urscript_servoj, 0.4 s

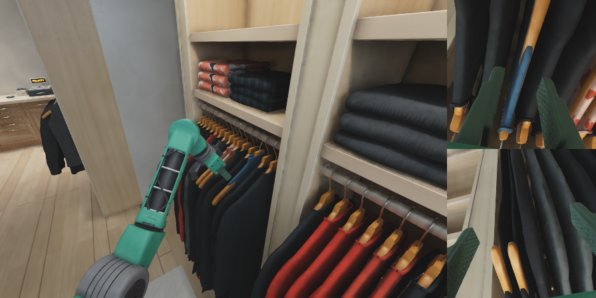R joints 3 -44 80 96 56 -142 53, 410 -250 1300, 38 0 -93, 0 100 0, 104. L joints 37 21 51 56 64 -123 14, 569 561 1368, 57 -1 -82, 1 100 -1, 36. Torso joints 544. Base. Head 57 29. Camera 249 77 1794, 47 74 -48, 84 -54 0
servoj([0.0437, -0.7622, 1.3933, 1.6725, 0.9847, -2.4771, 0.9321]) # right
rq_move(0) # right
servoj([0.6502, 0.3685, 0.8907, 0.9850, 1.1186, -2.1539, 0.2465]) # left
rq_move(167) # left
set_torso([0.544])
set_base([0.000, 0.000, 0.0000])
set_head([0.9995, 0.5001])

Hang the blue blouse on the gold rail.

servoj([0.0440, -0.7633, 1.4048, 1.6667, 0.9912, -2.4860, 0.9392]) # right
servoj([0.6251, 0.4234, 0.8365, 0.9503, 1.0526, -2.0785, 0.2109]) # left
set_torso([0.542])
